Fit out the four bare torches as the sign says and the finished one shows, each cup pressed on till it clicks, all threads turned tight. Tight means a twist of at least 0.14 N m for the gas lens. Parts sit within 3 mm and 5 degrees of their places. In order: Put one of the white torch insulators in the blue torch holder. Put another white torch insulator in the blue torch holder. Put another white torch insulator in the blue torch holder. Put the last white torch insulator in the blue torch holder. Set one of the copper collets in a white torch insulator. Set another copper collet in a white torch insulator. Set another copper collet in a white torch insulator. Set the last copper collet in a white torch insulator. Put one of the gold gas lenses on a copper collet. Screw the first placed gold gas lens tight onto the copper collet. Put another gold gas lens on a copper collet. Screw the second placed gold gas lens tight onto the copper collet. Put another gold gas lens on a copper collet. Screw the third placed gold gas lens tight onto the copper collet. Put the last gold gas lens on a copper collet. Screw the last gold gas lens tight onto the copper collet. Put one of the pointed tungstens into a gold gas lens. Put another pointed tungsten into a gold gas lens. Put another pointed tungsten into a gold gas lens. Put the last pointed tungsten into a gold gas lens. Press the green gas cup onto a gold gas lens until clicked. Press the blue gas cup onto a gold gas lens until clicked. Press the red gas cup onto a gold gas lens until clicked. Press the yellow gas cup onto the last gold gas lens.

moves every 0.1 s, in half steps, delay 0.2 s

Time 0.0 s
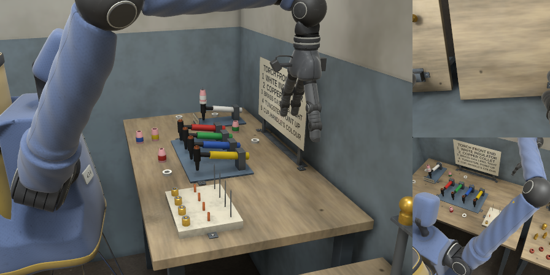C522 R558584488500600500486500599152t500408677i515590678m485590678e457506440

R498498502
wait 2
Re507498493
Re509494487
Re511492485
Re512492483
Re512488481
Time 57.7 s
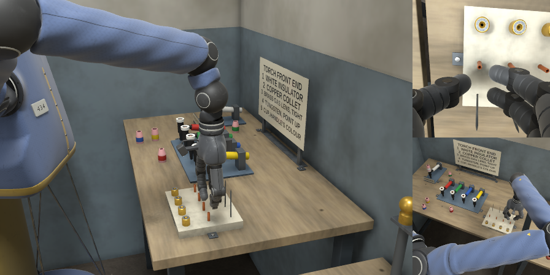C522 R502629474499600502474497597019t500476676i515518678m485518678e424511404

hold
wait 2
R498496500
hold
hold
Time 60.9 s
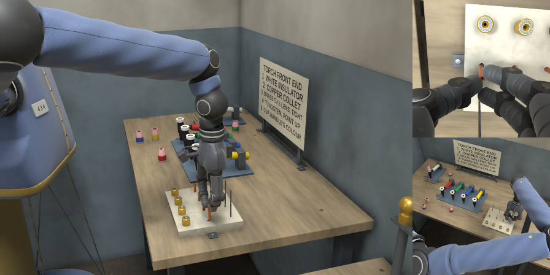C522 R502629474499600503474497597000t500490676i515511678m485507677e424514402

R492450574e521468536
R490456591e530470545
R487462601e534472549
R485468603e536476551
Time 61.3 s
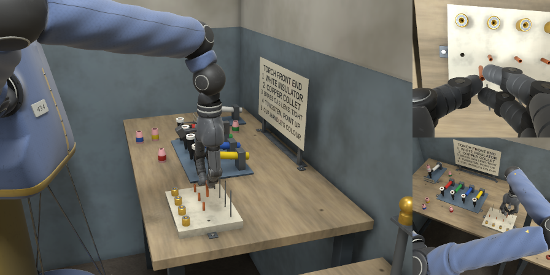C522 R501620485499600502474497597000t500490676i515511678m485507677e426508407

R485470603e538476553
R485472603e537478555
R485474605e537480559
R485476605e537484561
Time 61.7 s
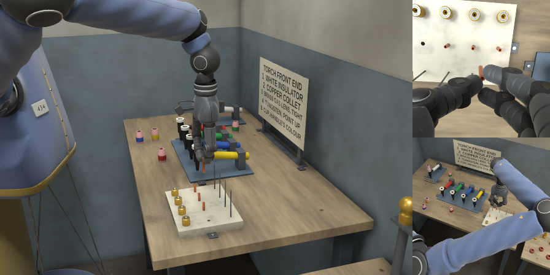C522 R498613509499600502474498597000t500490676i515511678m485507677e436499422

R487474605e537484563
R487476603e535484565
R485476599e533486565
R486476591e529488559
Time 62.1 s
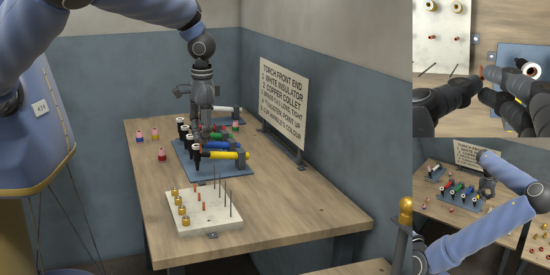C522 R496608531499600502474498597000t500490676i515511678m485507677e443494438

R490478569e520490544
R492482545e510494527
R494488520
R497494506
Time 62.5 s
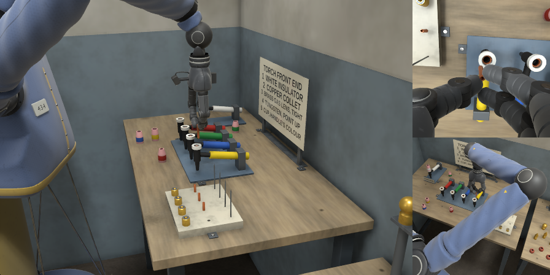C522 R494604546499600502474498597000t500490676i515511678m485507677e448491449

hold
hold
R498498504
hold
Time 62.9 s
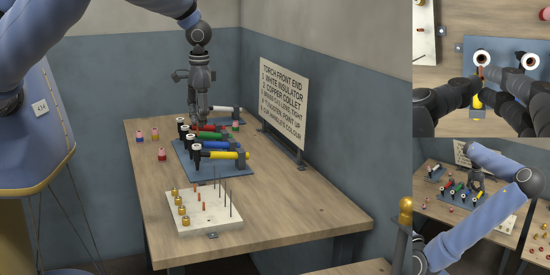C522 R494603547499600503474497597000t500490676i515511678m485507677e448491449

hold
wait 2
R494516503500500502500
R492534503498500504500
R494542503
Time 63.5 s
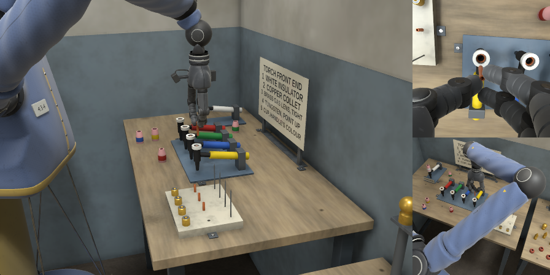C522 R494603547499600503474497597000t500490676i515511678m485507677e448491449

R496538502500500502500
R494534501
R496528502e510514499
R498524502e510510503
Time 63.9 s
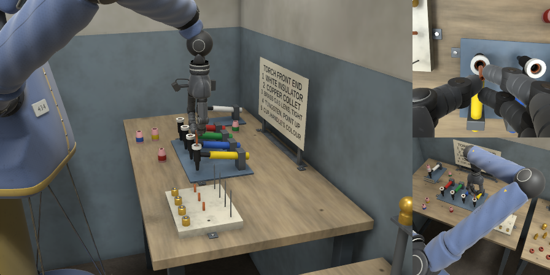C522 R493613547496600502474497597000t500490676i515511678m485507677e452497449

R498520502e510514501
R498512502
hold
hold
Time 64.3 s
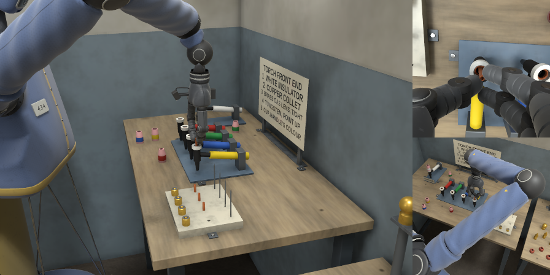C522 R492618547496600502474497597000t500490676i515511678m485507677e454498450

hold
hold
hold
hold
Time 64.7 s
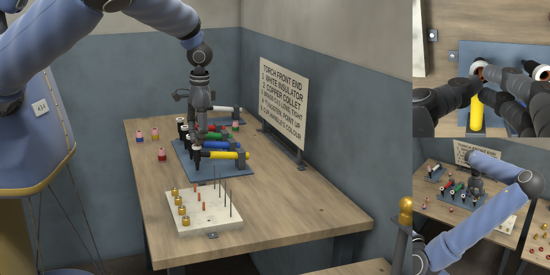C522 R492618547496600502474497597000t500490676i515511678m485507677e454499450

R500496500
hold
hold
hold
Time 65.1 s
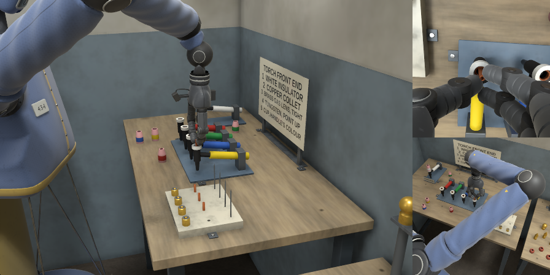C522 R493618547496600502474497597000t500490676i515511678m485507677e454499450

Rt500501499i500497499
Rt500499500i500499500
Rt500498500i500502500m500502500
Rt500498500i500503500m500503500
Rt500497500i500504500m500505500
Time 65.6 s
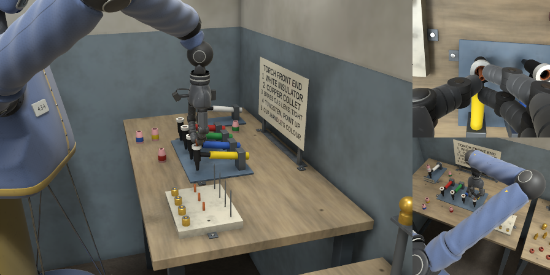C522 R493618547496600502474497597000t500489676i515511678m485507677e454499450

Rt500492500i500507500m500509501
Ri500505500m500508501
Rm500507501
hold
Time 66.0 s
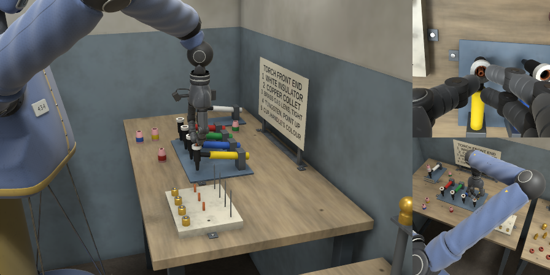C522 R493618547496600502474497597008t500484676i515516678m485513677e454499450

hold
R498492502
R498480500
R499474486t500499500i500501500m500501500
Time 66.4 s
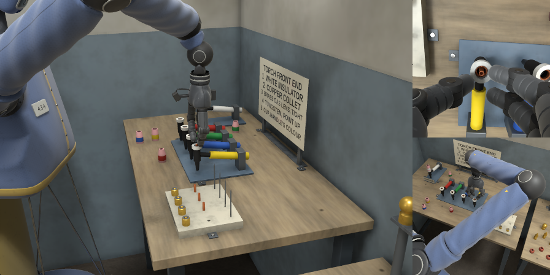C522 R493618547496600502474497597015t500480676i515518678m485518678e454499450

R501478462
R505486436
R509494414500500498500e463506435
R508502402e458508428
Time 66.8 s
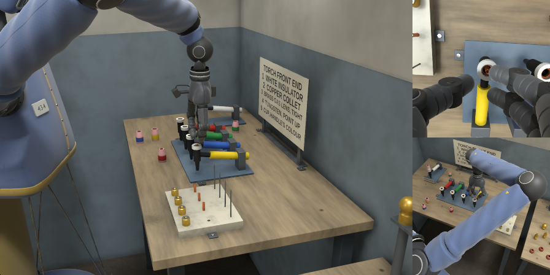C522 R493614541497600502474497597017t500480676i515519678m485519678e449498443

R507506398e460516426
R509510400e462522428
R511514401498500498500e462524430
R509520400e462526432
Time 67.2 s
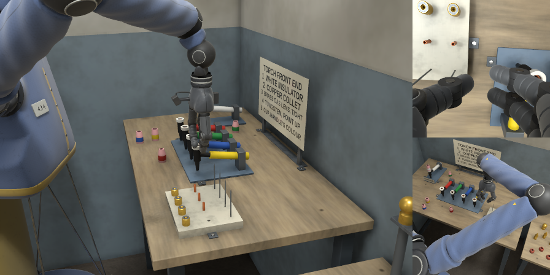C522 R495615520497600503474497597017t500479676i515519678m485519678e440500427

R508524402498500498500e461530434
R508530408e467534441
R507538416498500498500e471536445
R505540436e481532460
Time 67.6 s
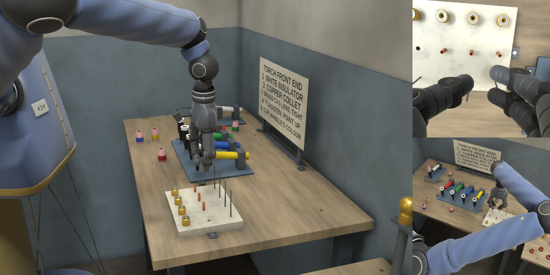C522 R498620498499600503474497597017t500479676i515519678m485519678e431506413

R501536462e492526475
R501522486e501516490
R498508498
hold
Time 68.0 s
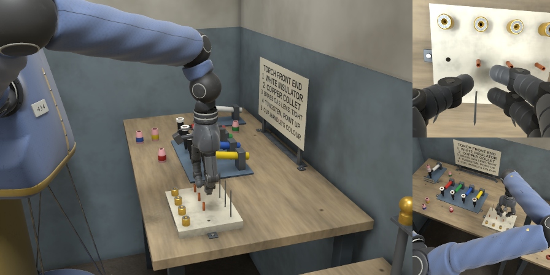C522 R499628486499600503474497597017t500479676i515519678m485519678e429511407

hold
hold
R500510502
R500522504
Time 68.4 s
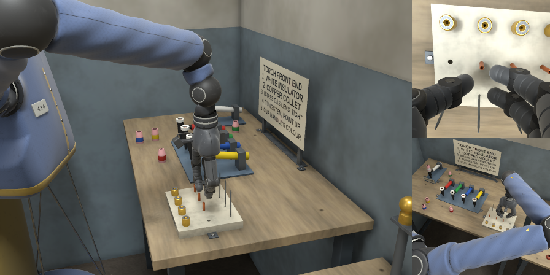C522 R499629486499600502474498597017t500479676i515519678m485519678e429511407

R498532504500502500500
R498532504t500504500i500495500m500496500
R498528502m500495500
R498522502t500505500i500495500
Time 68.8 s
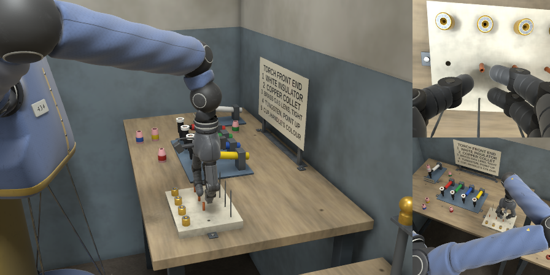C522 R499634486499600502474498597017t500479676i515519678m485519678e430514407

R498512502t500505500i500494500m500495500
Rt500504500i500495500m500495500
Rt500504500i500494500m500495500
Rt500504500i500495500m500495500
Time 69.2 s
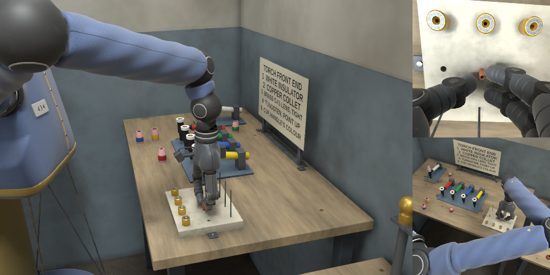C522 R499639486499600502475498597005t500485676i515513678m485513678e432517407

Rt500504500i500499499m500496500
Rt500501500i500497499m500499500
Rt500503498i500495497m500498498
Rt500503498i500494498
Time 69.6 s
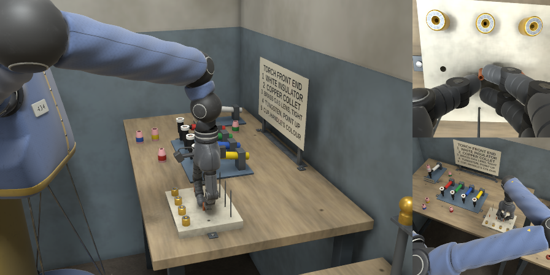C522 R499639486499600502475498597000t500488677i515510679m485508678e432517407

Rt500505498i500493498m500497499
hold
hold
hold
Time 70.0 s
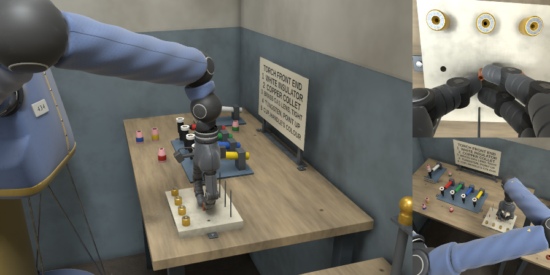C522 R499639486499600502475498597000t500489676i515510679m485506677e432517407

R498482502e492490497
R498466502e488484499
R498446502e484478499
R497438506e484474501
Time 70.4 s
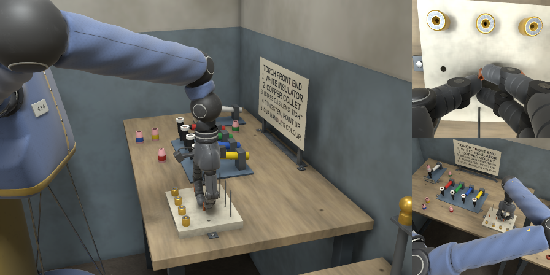C522 R499637486500600502475498597000t500490676i515510679m485505677e431514407

R496436522500500500500e491472509
R492442543e504472522
R490446569e517468538
R486450587e526468548
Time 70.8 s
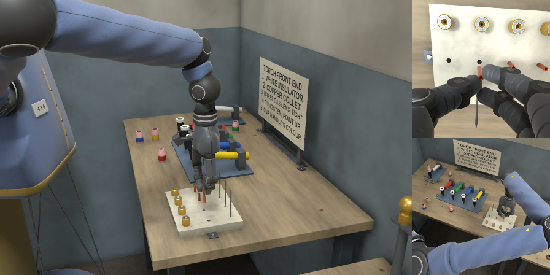C522 R498625489500600503475497597000t500490676i515509679m485505677e429508410

R484456597e532470553
R485460599e533472555
R485464601e535474559
R483468601e533478561
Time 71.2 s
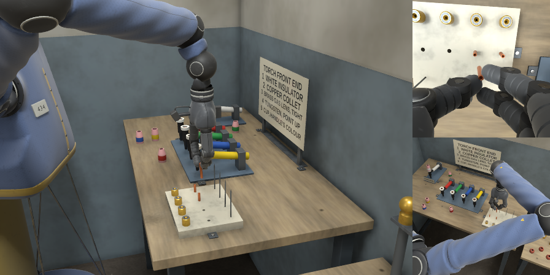C522 R496616505500600502475498597000t500490676i515509679m485505677e433502418

R483470603e533480563
R483470603e533482565
R485472603e532482567
R483476603e532484571
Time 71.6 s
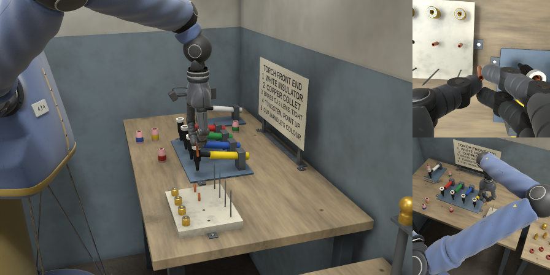C522 R493609526500600502475498597000t500490676i515509679m485505677e441496433

R483478605e532486573
R483480605e532490575
R483484601e530492573
R486490591e526496567
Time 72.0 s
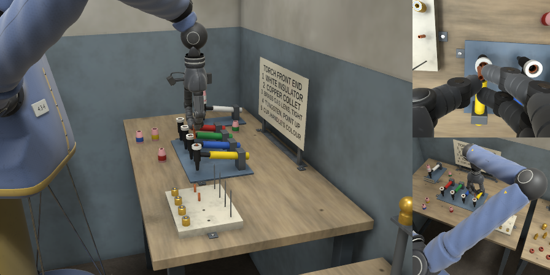C522 R490604551499600502475498597000t500490676i515509679m485505677e449490454

R488498569
R492506545
R496504522
hold
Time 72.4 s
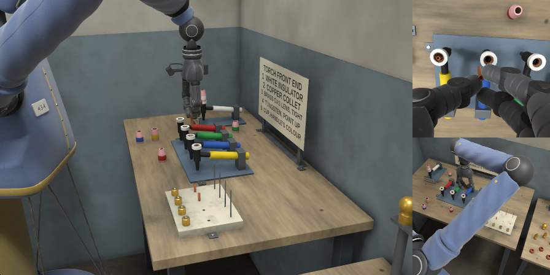C522 R488603567499600502475498597000t500490676i515509679m485505677e453489464

hold
R494516499502500504500
R492534499501500508500
R496542500501500508500
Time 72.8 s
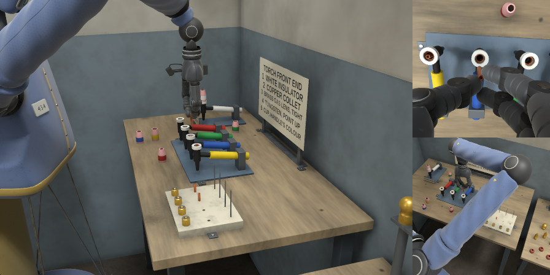C522 R488603569499600503475497597000t500490676i515509679m485505677e454489466

R498538502e518526500
R496534502500500502500e514520501
R494526503e512518501
R496522502e510518499
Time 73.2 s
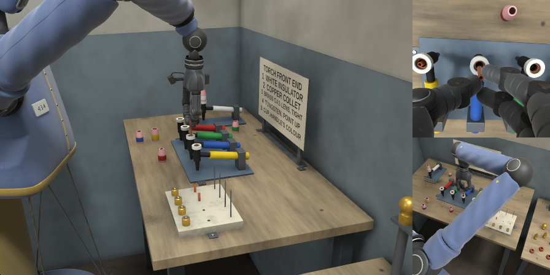C522 R487613569494600504475495597000t500490676i515509679m485505677e459496466

R498520502e510516499
R500512502e508512499
Re504506498
R498498502
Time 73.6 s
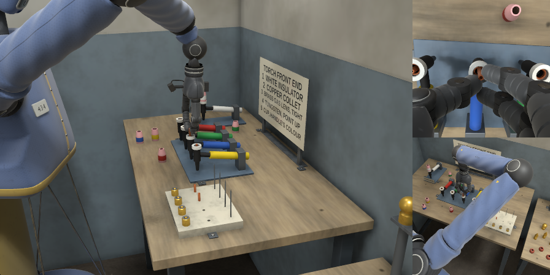C522 R487618569494600503475495597000t500490676i515509679m485505677e461498466

hold
Rt500502499i500495498
Rt500501500i500498499
Rt500499500i500501500m500501500
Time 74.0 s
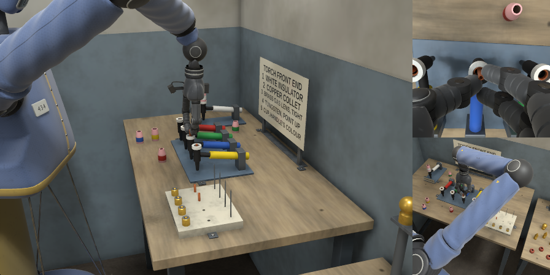C522 R487618569494600503475495597000t500490676i515509679m485505677e461498466

Rt500498500i500502500m500503500
Rt500497500i500503500m500504500
Rt500496500i500504500m500505500
Rt500492500i500508499m500510501
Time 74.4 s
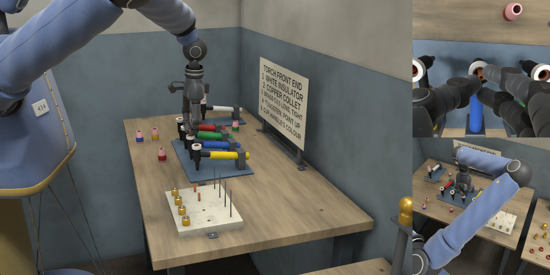C522 R487618569494600504475495597000t500488676i515511679m485507677e461498466

Rt500494500m500509501
Ri500504499
Rm500504501
R498496502m500502500
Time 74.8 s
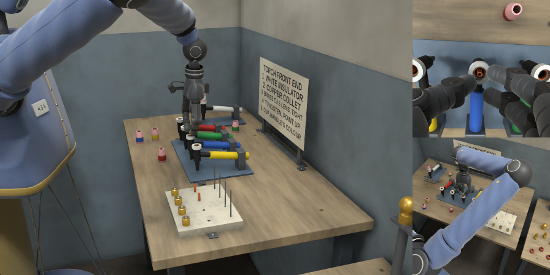C522 R487618569494600504475495597012t500481677i515517678m485514678e461498466

R498484500
R500470496t500499500m500501500
R502464474
R504468450e474486454
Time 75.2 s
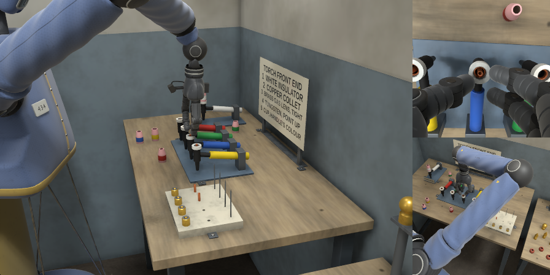C522 R487616569494600504475495597015t500480677i515519678m485518678e459497465

R508478424500500498500e467490435
R510490409e466500423
R511500401498500498500e467508419
R513506401498500498500e467512421
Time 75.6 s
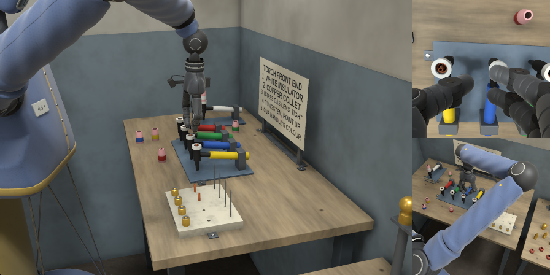C522 R488611556495600504475495597016t500480677i515518678m485518678e452495452

R512510403498500498500e466516425
R510516403498500498500e466518427
R510520403498500496500e466522429
R510522403e466524431
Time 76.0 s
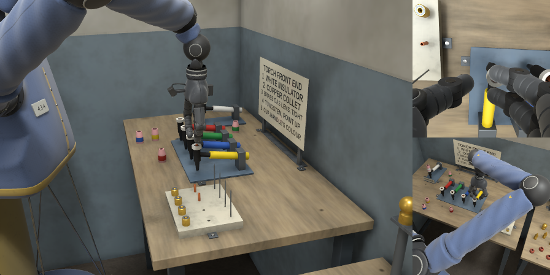C522 R491613534496600504475495597016t500480677i515518678m485518678e444498435

R510526405e468528433
R510530409498498498500e469532437
R509538414e473534443
R508542426496500498500
